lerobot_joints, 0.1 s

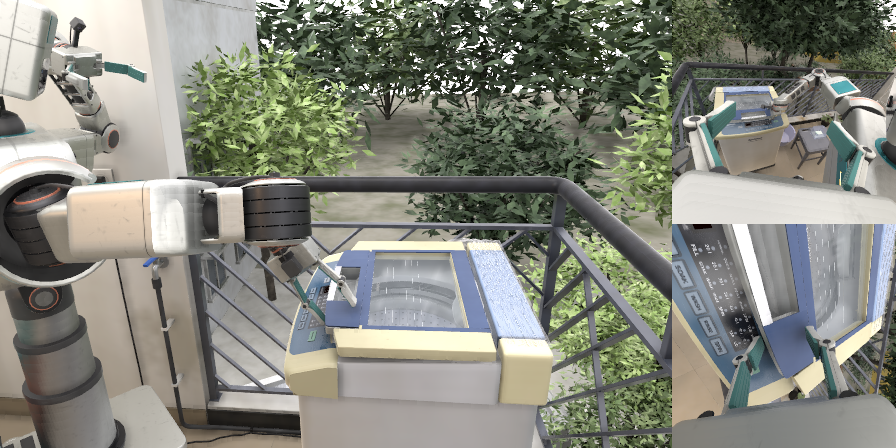R joints 100 50 -116 122 -161 107 -2, 544 -367 915, 41 -41 -82, 58 -58 58, 72. L joints 84 43 -8 138 -101 96 6, 298 118 1401, 35 -89 -29, -93 -36 -2, 144. Torso joints 301. Camera -32 -1133 1474, 57 74 -35, 79 -62 -3
{"right_j1.pos": 99.8, "right_j2.pos": 50.0, "right_j3.pos": -116.1, "right_j4.pos": 122.0, "right_j5.pos": -160.7, "right_j6.pos": 107.4, "right_j7.pos": -1.9, "right_grip.pos": 50, "left_j1.pos": 84.5, "left_j2.pos": 43.0, "left_j3.pos": -8.1, "left_j4.pos": 138.2, "left_j5.pos": -100.7, "left_j6.pos": 96.3, "left_j7.pos": 6.1, "left_grip.pos": 100, "t1.pos": 301.3}

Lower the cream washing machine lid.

{"right_j1.pos": 101.1, "right_j2.pos": 49.4, "right_j3.pos": -115.9, "right_j4.pos": 124.1, "right_j5.pos": -160.1, "right_j6.pos": 109.7, "right_j7.pos": -1.4, "right_grip.pos": 50, "left_j1.pos": 84.5, "left_j2.pos": 43.0, "left_j3.pos": -8.1, "left_j4.pos": 138.2, "left_j5.pos": -100.7, "left_j6.pos": 96.3, "left_j7.pos": 6.1, "left_grip.pos": 100, "t1.pos": 301.3}
